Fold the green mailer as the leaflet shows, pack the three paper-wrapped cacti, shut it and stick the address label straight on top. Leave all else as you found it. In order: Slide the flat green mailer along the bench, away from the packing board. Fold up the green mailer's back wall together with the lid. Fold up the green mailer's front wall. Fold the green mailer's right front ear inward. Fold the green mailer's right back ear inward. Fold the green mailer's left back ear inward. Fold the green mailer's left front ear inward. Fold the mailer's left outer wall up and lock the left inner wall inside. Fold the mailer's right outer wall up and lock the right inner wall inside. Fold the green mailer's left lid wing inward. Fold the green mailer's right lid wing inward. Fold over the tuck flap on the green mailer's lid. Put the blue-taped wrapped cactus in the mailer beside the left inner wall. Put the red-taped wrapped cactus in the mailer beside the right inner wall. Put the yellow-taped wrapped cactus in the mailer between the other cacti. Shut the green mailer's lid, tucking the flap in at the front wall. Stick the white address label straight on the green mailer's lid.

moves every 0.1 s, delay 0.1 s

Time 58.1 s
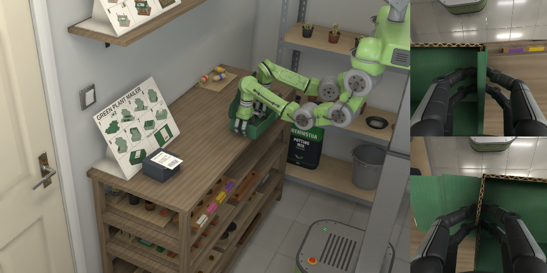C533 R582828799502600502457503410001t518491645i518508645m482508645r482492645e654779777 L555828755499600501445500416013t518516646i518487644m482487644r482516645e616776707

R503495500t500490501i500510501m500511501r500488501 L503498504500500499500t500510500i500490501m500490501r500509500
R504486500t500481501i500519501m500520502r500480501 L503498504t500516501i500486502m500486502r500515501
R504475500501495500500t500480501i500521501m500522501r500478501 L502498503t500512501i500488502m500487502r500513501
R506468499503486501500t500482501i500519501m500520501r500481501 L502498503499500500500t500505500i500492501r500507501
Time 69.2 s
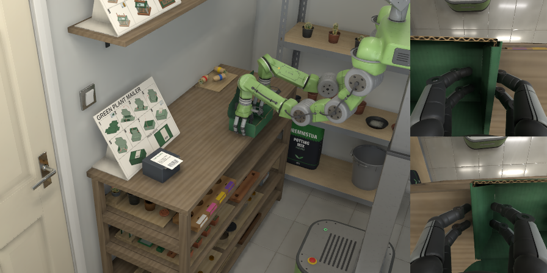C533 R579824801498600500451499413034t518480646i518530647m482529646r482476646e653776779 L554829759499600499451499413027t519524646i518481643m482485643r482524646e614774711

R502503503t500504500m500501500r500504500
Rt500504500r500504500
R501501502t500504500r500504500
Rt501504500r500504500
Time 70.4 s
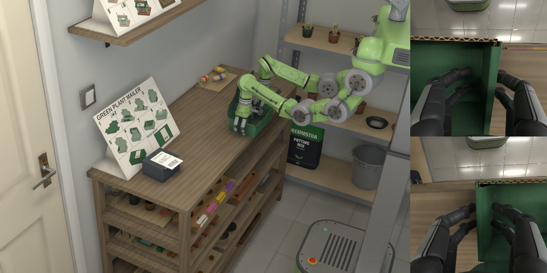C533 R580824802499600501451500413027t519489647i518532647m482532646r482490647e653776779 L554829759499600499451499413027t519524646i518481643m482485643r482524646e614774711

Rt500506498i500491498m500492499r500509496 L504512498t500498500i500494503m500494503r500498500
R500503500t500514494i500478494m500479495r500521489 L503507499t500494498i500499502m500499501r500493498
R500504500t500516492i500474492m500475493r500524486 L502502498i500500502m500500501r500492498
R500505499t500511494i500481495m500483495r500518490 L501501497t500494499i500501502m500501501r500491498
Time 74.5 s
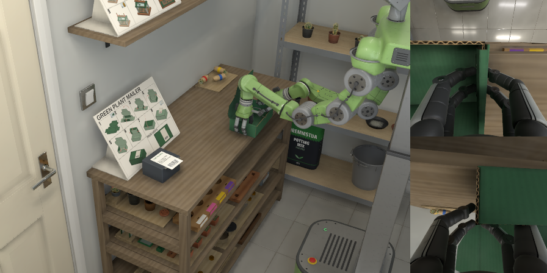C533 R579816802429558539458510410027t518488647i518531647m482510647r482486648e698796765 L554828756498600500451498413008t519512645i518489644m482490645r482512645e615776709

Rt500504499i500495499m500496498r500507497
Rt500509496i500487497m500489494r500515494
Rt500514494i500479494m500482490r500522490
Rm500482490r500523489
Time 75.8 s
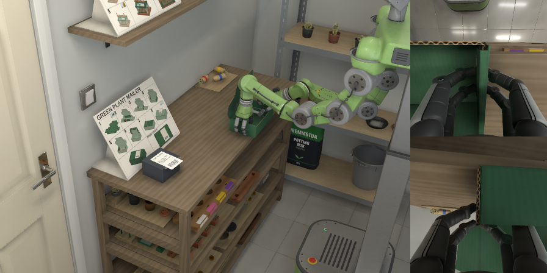C533 R579816802429558540458510410016t519491646i518523645m482507645r482489647e698796765 L554828756498600499451498413008t519512645i518489644m482490644r482513645e615776709

R501507499
R501507498
R500508498
R500509498
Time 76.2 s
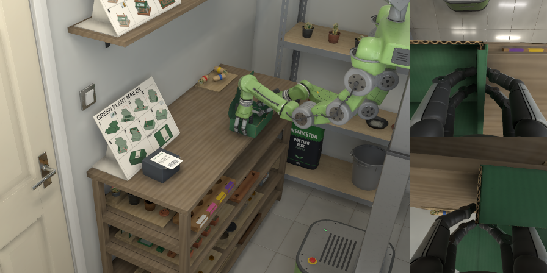C533 R579818802429558540458510410016t519491646i518523645m482507645r482489647e699796765 L554828756498600499451498413008t519512646i518489644m482490644r482513645e615776709

R501512498
R501515498
Ri500486496m500484492r500521490
R501515498
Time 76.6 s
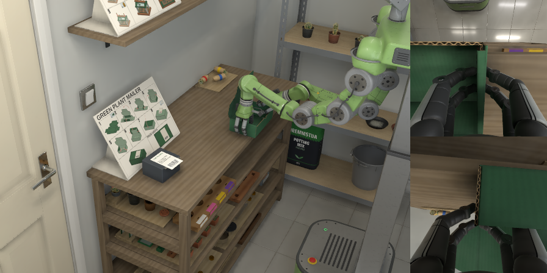C533 R579819802428557539458509410016t519491646i518522645m482507645r482488647e699796765 L554828756497600499451498413008t519513646i518489644m482491644r482513646e615776709

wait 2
R501517499
R501519499
R501522499
R502523499
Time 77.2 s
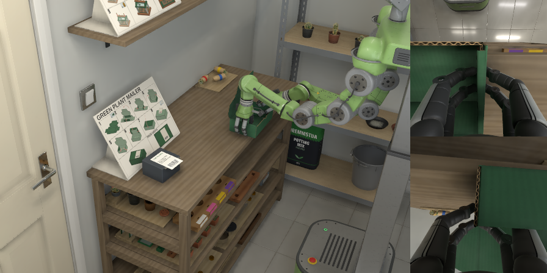C533 R578819801427557539458508410015t518490646i518522645m482507645r482488647e698796765 L555828756497600500451498413008t519513646i518489644m482491644r482513646e615776709

R502524499 Lm500501500r500493497
hold
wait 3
R502520500499500494500t500514493i500485495m500482490r500524488
R501517500496501491500m500481490 L499500503
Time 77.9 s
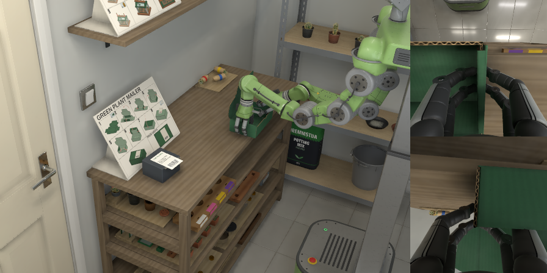C533 R578819801427557539458508410016t518490646i518522645m482507645r482488647e698796765 L555828756497600500451498413008t519513646i518489644m482491645r482514646e615776709

R501514500494501490500i500484495
R501511500493500490500
R501509500493500489500
R501506499493500490500
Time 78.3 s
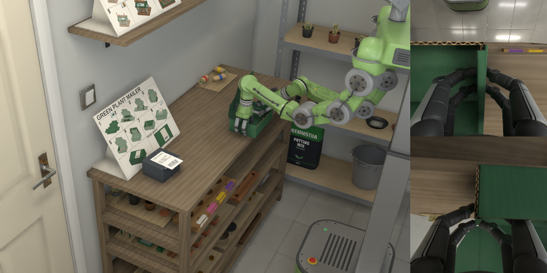C533 R578819801433566535458505409015t518490646i518521645m482507645r482488646e693795766 L554828756497600500451498413008t519513646i518489644m482491645r482513646e615776709

R501507499495500492500
hold
hold
hold
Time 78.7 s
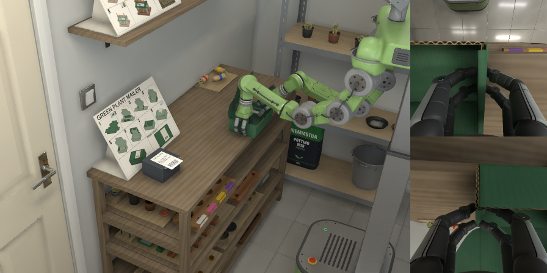C533 R578818801439572531458504409014t518490646i518520645m482508645r482489645e689794767 L554828756498600499451498413008t519513646i518489644m482491645r482513646e615776709

R501508499
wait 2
R501509499499500499500t500522488i500475489m500470482r500533482
R501510499500500501500t500527483i500468483m500464475r500539475
R501511499501500501500m500463474
R501512499501500501500i500468483r500539474
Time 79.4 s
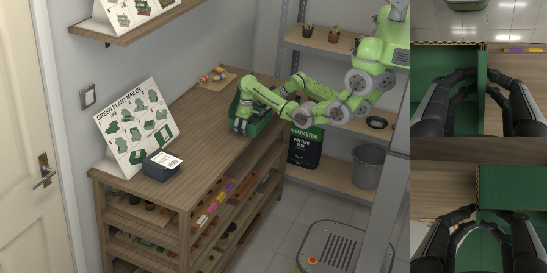C533 R578818802436570532458503409013t519491646i518519644m482508645r482489645e691795766 L554828756497600499451498413008t519513646i518489644m482491645r482513646e615776709

hold
Rr500539474
hold
hold
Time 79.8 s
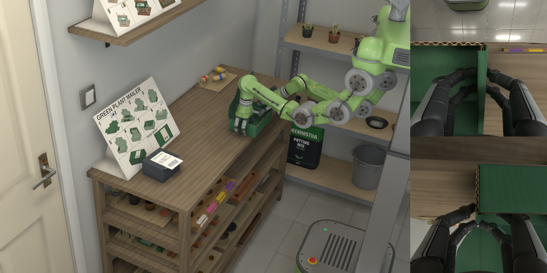C533 R578818802434568533458503409013t519491646i518519644m482507645r482489645e692795766 L554828756497600499451498413008t519513646i518489644m482491645r482513646e615776709

hold
R501508499501500499500
R502503499502499501500
R502499498503499502500
R502496498503500502500
hold
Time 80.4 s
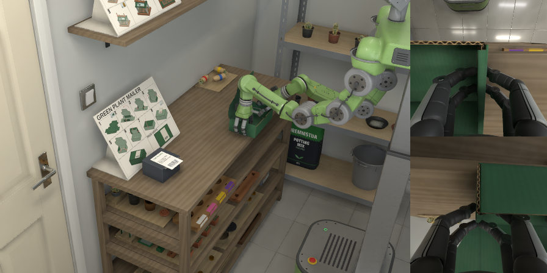C533 R579818801432565534459505409012t519491645i518519644m482506645r482491645e695796766 L554828756498600499451498413008t519513646i518489644m482491645r482513645e615776709

R501498498
hold
hold
R500500499
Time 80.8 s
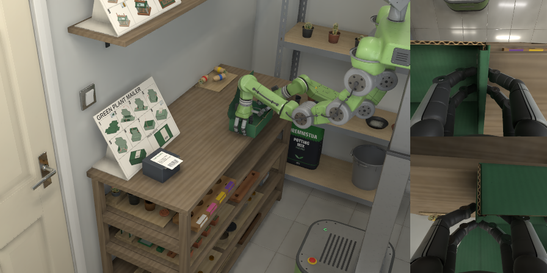C533 R579817801432565535459505409012t519491645i518519644m482507645r482491645e695795766 L554828756498600499451498413008t519513646i518489644m482491645r482513645e615776709

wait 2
R501502499t499520489i500475489m500471482r500530483
R500503499500500499500t500507497i500491497m500489495r500511495
R499503499496500493500t500499500i500501500m500501500r500499500
R499502499492501487500t500499500m500502500r500499500
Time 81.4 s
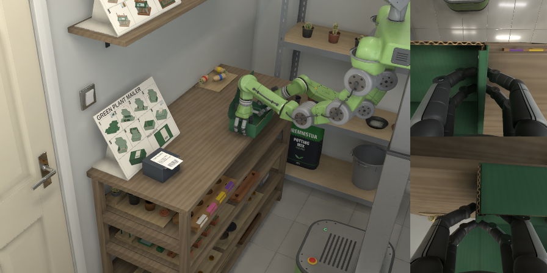C533 R579818802433566534459505409014t520490646i518520644m482506645r482490645e695795766 L554828756498600499451498413008t519513646i518489644m482491645r482513645e615776709

R499503499491501484500t500499499i500502500m500503500r500499500
R499504499490501482500t500499499i500501500m500504500r500499500
R499506499489501481500t500494499i500505500m500509501r500494500
R498507499489501481500t499486500i500513501m500519501r500487501
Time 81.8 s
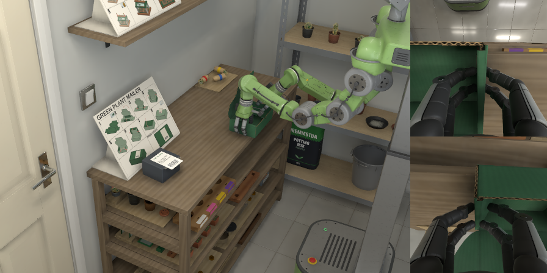C533 R579818801451583525458503409021t519486646i518524645m482510645r482485646e682792769 L554828756498600500451498413008t519513646i518489644m482491645r482513645e615776709

R498506500490501483500t499485500i500515501m500521501r500487500
R499506500491501483500t499492501i500514501m500512501r500488500
R500506500491501483500t500499501i500509501m500503501r500496501 Li500501500m500503499
R500507500491502484500r500501501
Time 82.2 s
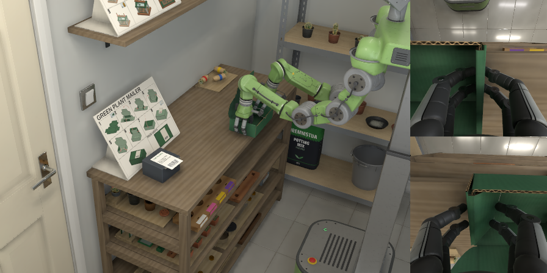C533 R578822801478597511457500410052t518473646i518541646m482529646r482470646e664784774 L554828756498600500451499413008t519512645i518488644m482490645r482512645e615776709

R500508500492502484500i500499500m500497500r500503500
R499508499492501485500i500494500r500503500
R500504499495501490500i500492500
R501501500i500492500m500498500
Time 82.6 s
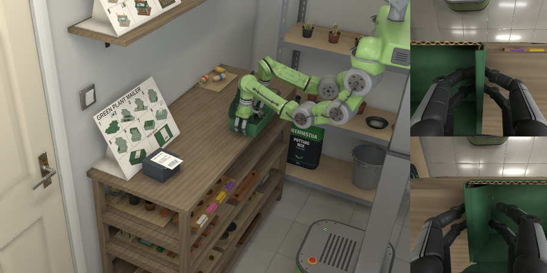C533 R578825800497600501455500411049t519474647i518539647m482527647r482473647e654778778 L554828756498600500451499413008t519512645i518488644m482490645r482512645e615776709

R502500500500500500500i500493500
Ri500494500
R501499500t500503500i500498500m500499500r500503500 Lm500504498
Rt500505500i500495500m500499500r500506500
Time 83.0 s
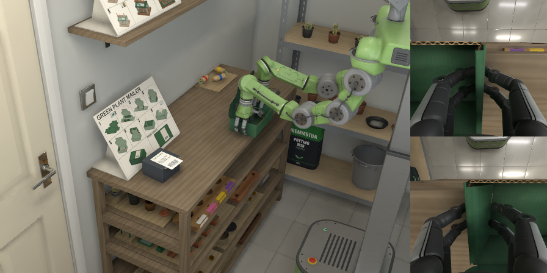C533 R578826801499600501455500411040t519474647i518530647m482527647r482474647e652776778 L554828756498600500451499413008t519512645i518488644m482489645r482512645e615776709

R501499500t500505500i500495500m500499500
R501498500t500505500i500495500m500499500r500506500
R501498501t500505500i500499500m500499500r500501500
R502498501t500501500i500499500r500502500
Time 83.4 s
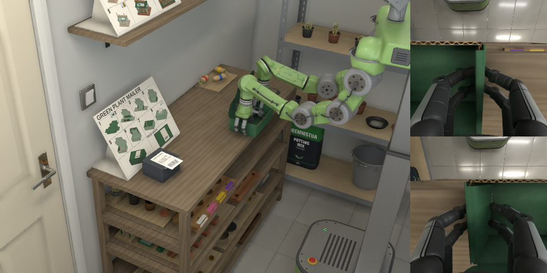C533 R578825801499600501455500411032t519480647i518528647m482527647r482479647e653776778 L554828756498600500451499413008t519511645i518488644m482489645r482511645e615776709

R502497500t500511495i500482494m500482494r500517493
Rt500521490i500466486m500466486r500532484
R501498500t500528485i500458478m500459478r500540476
Ri500466482m500467482
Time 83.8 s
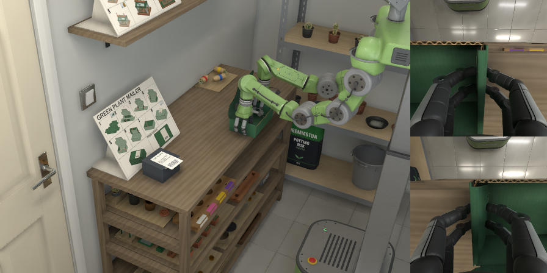C533 R579825801499600501455500411009t519489643i518513643m482512643r482488644e653776779 L554828756498600499451498413008t519512646i518489644m482490644r482513645e615776708

Rt500520488i500474486m500474486r500533480 Lm500502500
Rt500521489i500475487m500475487r500533481
hold
hold
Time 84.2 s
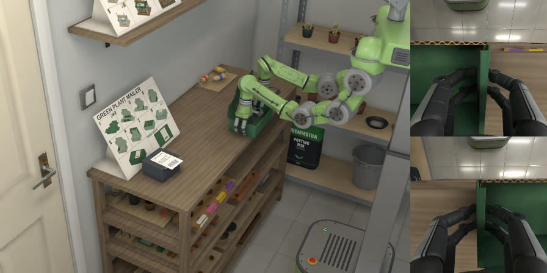C533 R579825802499600501455500411003t519492642i518511642m482510642r482491643e653776779 L554828756497600499451498413008t519513646i518489644m482491645r482513645e615776708

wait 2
R500501498t500515493i500481491m500480491r500525486
R501503498t500510496i500487495m500487495r500519491
R501504498t500507497i500492497m500491497r500515493
R501503499t500505498i500495499m500494498r500512495
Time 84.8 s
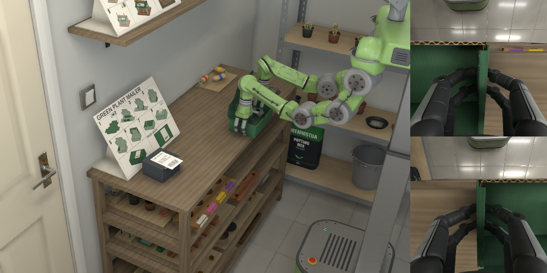C533 R579825802499600501455500411004t519492644i518512643m482511643r482491644e653776779 L554828756497600499451498413008t519513646i518489644m482491645r482513645e615776708

R501503499t500504498i500497499m500497499r500510496
R501504499t500503498i500498499m500498499r500508496
R501505499t500502499i500499500m500499500r500507497
R501506499t500501500i500499500r500505498
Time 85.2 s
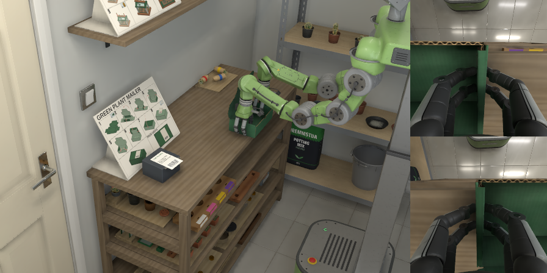C533 R579827802498600501455500411006t519491644i518513644m482512644r482491644e653777779 L554828756497600499451498413008t519513646i518489644m482491645r482513645e615776708

R502507499m500499500
R502507499i500499500r500504499
Rm500499500r500503499
Rt499500500i500499500
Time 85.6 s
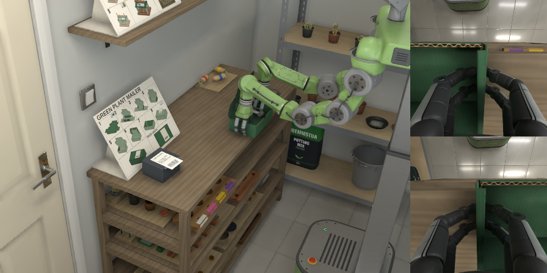C533 R579828802498600501455500411007t519491644i518514644m482513644r482491644e653777779 L554828756498600500451498413008t519513646i518489644m482491645r482513645e615776708

R502503498
Ri500499500
R501502499t500501499i500498499m500498499r500504499 Lt500496498i500502499m500504498r500492497
R497502501t501502499i500497499m500497499r500505499 L498500503t500494497i500504498m500506497r500489495
R493501503t501505499i500494499m500494498r500508498 L494500505i500505498m500507497
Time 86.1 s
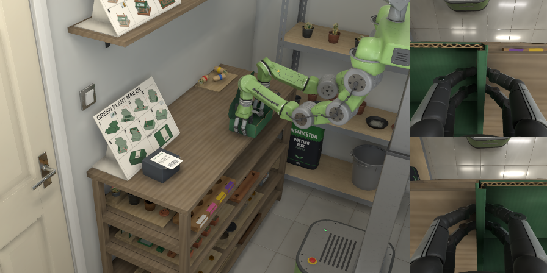C533 R579828803498600501455500411007t518491644i518514644m482513644r482491644e653777779 L553828756497600500451498413007t519512645i518490644m482491644r482512645e615775709

R489500505i500495499 L490500506
R487500506 L487499507
R486499507 L487499507
R487498507i500495498 L487500507
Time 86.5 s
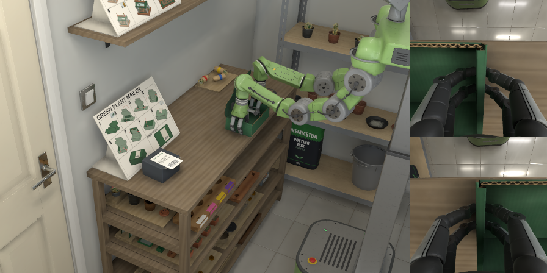C533 R573828806499600501455500411006t519492645i518513645m482513644r482491644e647774782 L548828759498600499451498413006t519511645i518490644m482491644r482512644e610772712

R490498505 L490499505
R493498504m500494498 L494499503
L498500501
hold
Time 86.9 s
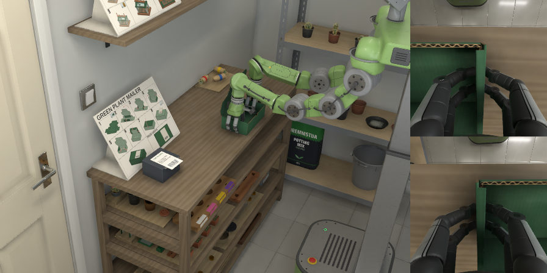C533 R569828808499600501455500411006t519492645i518514645m482513645r482492644e644771783 L544828761498600499451498413006t519511645i518490644m482491644r482512644e607769714

hold
R501499499i500494498
hold
hold
Lm501508497
R502499499
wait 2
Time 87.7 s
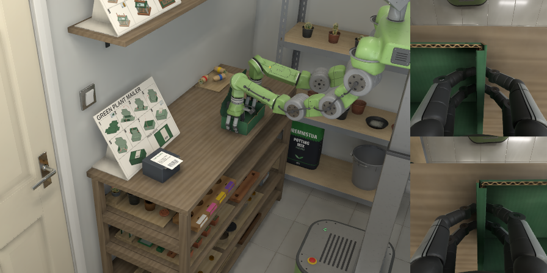C533 R570828808498600501455500411006t519492645i518514645m482513645r482492644e644772783 L544828761498600500451499413006t519511645i518490644m482491644r482512644e607769714

hold
R501498500t500502499i500497499m500497499r500504499 L501499500t500498499i500502499m500504498r500495498
R501497499t500501500i500499500m500499500r500501500 L501498500t500501500i500501500m500501500r500499500
R501497499t500499500i500501500m500501500r500499500 Li500499500m500499500r500501500
R501497499t500498500i500502500m500502500r500498500 L501497499t500501500i500498500m500498500r500501500
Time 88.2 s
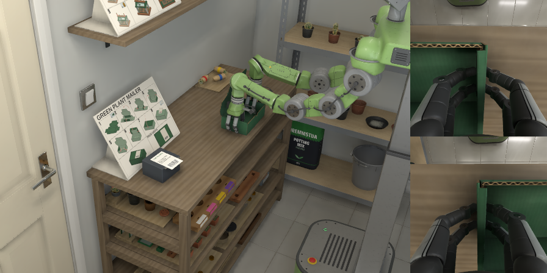C533 R570827808499600501455500411007t519491645i518515645m482514645r482490645e644771783 L544828761498600500451499413008t519513645i518489644m482490645r482513645e607769714

R501497500t500498500i500502500m500502500r500498500 L501497499t500502500i500497500m500498500r500502500
R502495500t500497500i500503500m500503500r500497500 L501495499t500503500i500497500m500497500r500502500
R503486499t500489501i500509501m500509501r500490501 L501488499t500509501i500490502m500489501r500509501
R503474497t500483501i500515501m500516501r500483501 L502480499500501500500t500515501i500483502m500483501r500516501
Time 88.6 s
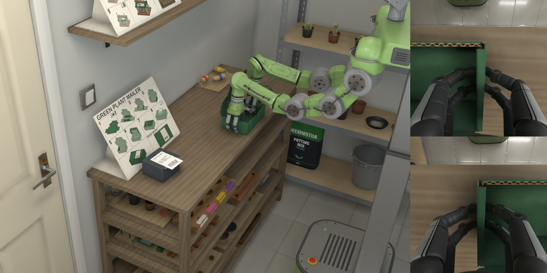C533 R570824808498600501455500411017t519486645i518519645m482518645r482486645e644771783 L544826761498600500451499413017t519517645i518485644m482485645r482517645e607769714

R503464495t500479501i500520501m500520501r500479501e496484500 L503473498500504500500t500518501i500480502m500479501r500519501e498496502
R503461491500501499500t500480501i500521501m500521501r500479501 L502469497500510501500t500513501m500485501
R497471479t500481500i500520500m500520500r500480500 L497469493500526502500
R490486466t500482500i500519500m500520500r500480500 L491473487500541503500t500503500i500496500
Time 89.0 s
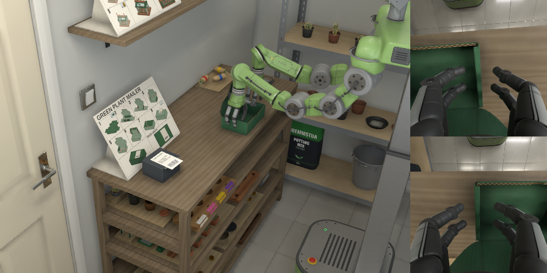C533 R570810803499600501454500411066t519460647i518542647m482542647r482462647e643765781 L544813760496600501434498425053t519535647i518466646m482466646r482534646e607767713

R485498460t500484500i500517500m500517500r500483500 L483480482501547503500m500498500
R486508461499500499500i500509500m500509500 L478486479501548503500
R491523473i500503500m500502500r500494500 L476488478500549503500
R497535487i500499500 L477489479500549504500
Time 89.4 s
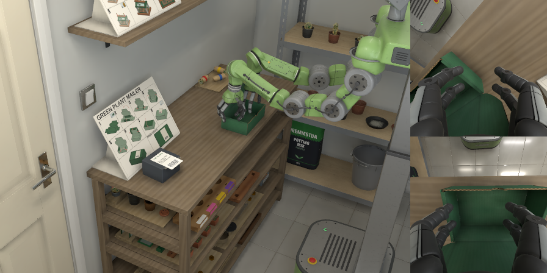C533 R564814788500600500454500411096t519445647i518557647m482556647r482445647e640766775 L535806751494600506401495487056t519536646i518464646m482464646r482535646e603762708

R501533496 L483491484501549504500
R502524499499501501500 L489493488501546504500
R503518499 L495496493501528503500
R504515500 L499498498500510501500
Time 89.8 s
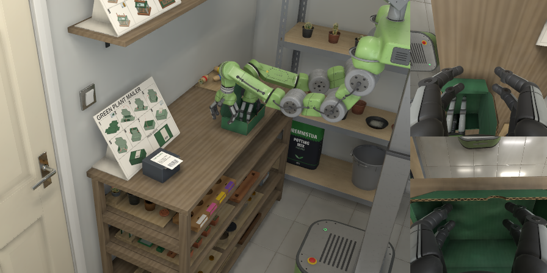C533 R564825786500600500453500412096t519445647i518556647m482556647r482444647e640769774 L529804746494599511411490543056t519536646i518464646m482464646r482535646e600759705

R504514500
R503513500
R504513500500500499500e500504501 Le501492500
hold
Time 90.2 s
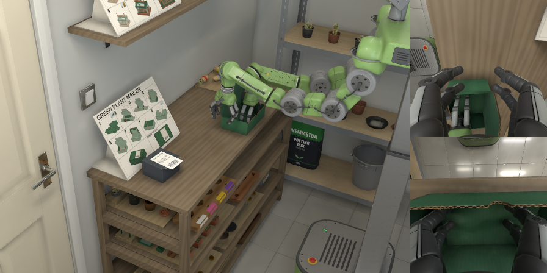C533 R564828786499600500453499412095t519444647i518556646m482555647r482443646e641771774 L530803746494599511412490547056t519536646i518464646m482464646r482535646e600757705

Rm500501500 L499501501
Rt499500500r500502501
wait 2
L500499501
Rr500503501 L501499501
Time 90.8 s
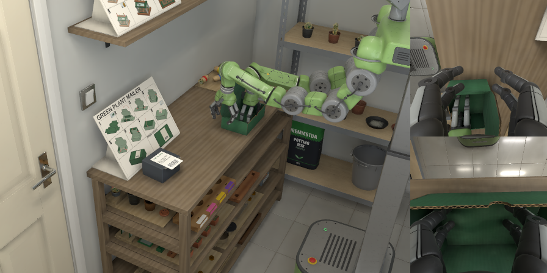C533 R564828786499600500453499412096t518444647i518556646m482555647r482443646e641771774 L529803746494599511412490547056t519536646i518464646m482464646r482535646e600757705

L501499501
hold
hold
hold
